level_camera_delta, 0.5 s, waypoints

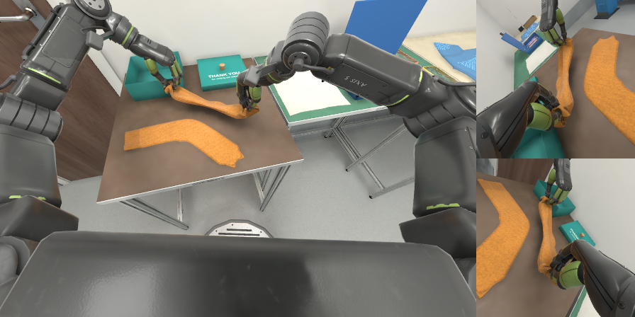R 31 326 374, -1 100 1, -65 -1 76, 0, tips 16 41 123, 21 57 125, 4 57 124, -12 52 122, -28 55 109. L -222 327 474, 1 100 0, -99 1 -12, 0, tips 16 -42 122, 20 -57 125, 4 -56 124, -12 -53 122, -27 -55 109. Base. Camera 416, 0 86 51, 100 0 0

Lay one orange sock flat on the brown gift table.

R480477501501493500501t500509497i500494498m500499500r500500500l500500500 L475477480500493500501t501492497i500506498m500501500r500501500l500500500 B500500500
